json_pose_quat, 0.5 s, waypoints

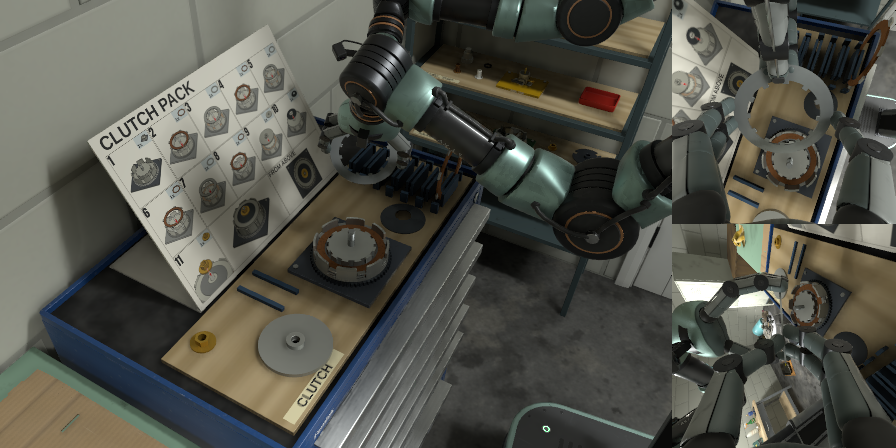R 598 57 193, -16 83 -53, 21 -50 -84, 0, tips 0 -7 144, 12 6 146, -12 6 146. L 585 107 171, 21 -47 -86, -98 -16 -16, 103, tips 0 61 147, 12 -59 147, -12 -59 147. Base. Camera 302 886 757, 29 -69 -67, -92 -40 1
{"right": {"position": [0.598, 0.057, 0.193], "rotation": [0.484, -0.865, -0.133, 0.020], "gripper": 0.000, "thumb": [0.000, -0.007, 0.144], "index": [0.012, 0.006, 0.146], "middle": [-0.012, 0.006, 0.146]}, "left": {"position": [0.585, 0.107, 0.171], "rotation": [0.108, 0.720, -0.641, 0.244], "gripper": 0.103, "thumb": [0.000, 0.061, 0.147], "index": [0.012, -0.059, 0.147], "middle": [-0.012, -0.059, 0.147]}, "base": [0.000, 0.000, 0.000]}

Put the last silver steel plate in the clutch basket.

{"right": {"position": [0.598, 0.057, 0.194], "rotation": [0.485, -0.863, -0.138, 0.015], "gripper": 0.009, "thumb": [0.000, -0.014, 0.145], "index": [0.012, 0.013, 0.147], "middle": [-0.012, 0.013, 0.146]}, "left": {"gripper": 0.088, "thumb": [0.000, 0.050, 0.148], "index": [0.012, -0.051, 0.148], "middle": [-0.012, -0.050, 0.148]}}
